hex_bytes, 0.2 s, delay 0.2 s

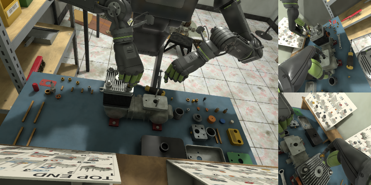R 48 434 425, 0 100 1, 48 0 -88, 1, tips 15 35 124, 16 58 126, 7 45 63, -10 42 56, -22 42 51. L 233 479 518, 0 100 0, 95 0 30, 39, tips 15 -10 124, 15 -84 125, 7 -43 74, -10 -40 66, -21 -39 60. Base. Camera 662, 13 74 66, 98 -18 0

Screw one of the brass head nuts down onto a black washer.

8047FE7FB80A810B43FFB8008008008008008008008008008008008008008008007FC803801800800800975800800800800800800800800800800800800800800800800800800
